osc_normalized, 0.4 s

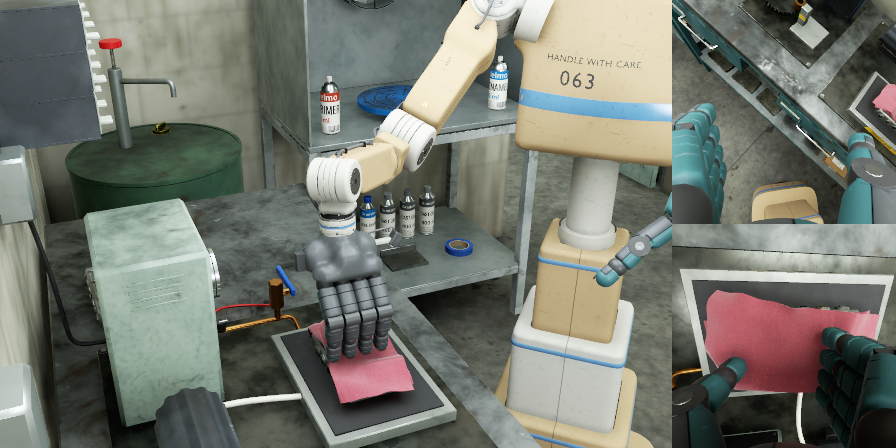R 653 -324 104, 9 9 -99, 70 70 12, 92, tips 0 -62 180, 43 56 184, 14 56 184, -14 56 184, -43 56 184. L 595 177 248, 53 -21 -82, -6 -98 21, 156, tips 0 97 180, 43 -93 183, 14 -93 183, -14 -93 183, -43 -93 183. Camera 1656 127 837, -82 -38 -44, -41 91 -2

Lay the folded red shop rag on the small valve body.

[0.042, -0.048, 0.008, 0.000, 0.000, 0.000, -0.13, 0.000, 0.007, 0.002, 0.000, 0.000, 0.000, 0.000, 0.000, 0.000, 0.000, 0.000, 0.000, 0.000, 0.000, 0.000, 0.001, -0.002, 0.000, 0.000, 0.000, 0.000, -1.00, 0.000, 0.000, 0.000, 0.000, 0.000, 0.000, 0.000, 0.000, 0.000, 0.000, 0.000, 0.000, 0.000, 0.000, 0.000]
